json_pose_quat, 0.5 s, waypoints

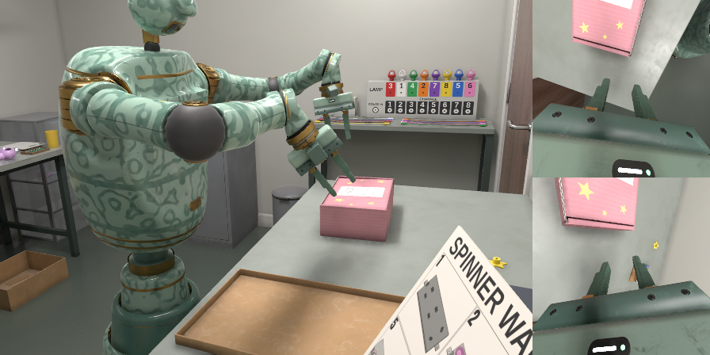R 530 -36 157, 57 19 -80, 76 27 60, 40. L 466 328 188, 18 -8 -98, -98 -1 -18, 40. Base. Camera 680 -977 451, -31 91 -28, 95 31 -4
{"right": {"position": [0.530, -0.036, 0.157], "rotation": [0.185, 0.550, 0.774, 0.255], "gripper": 0.040}, "left": {"position": [0.466, 0.328, 0.188], "rotation": [0.036, -0.703, 0.704, -0.094], "gripper": 0.040}, "base": [0.000, 0.000, 0.000]}

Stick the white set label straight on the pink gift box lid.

{"done": true}
